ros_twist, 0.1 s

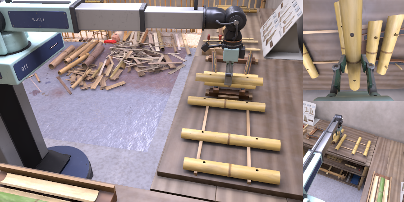R 896 114 133, 0 0 -100, 0 100 0, 41. Camera 889 -838 670, -25 79 -56, 96 26 -6

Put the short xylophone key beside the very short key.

twist: {linear: {x: 0.007, y: 0.236, z: -0.002}, angular: {x: 0.00, y: 0.00, z: 0.00}}
gripper: {position: 0.031}
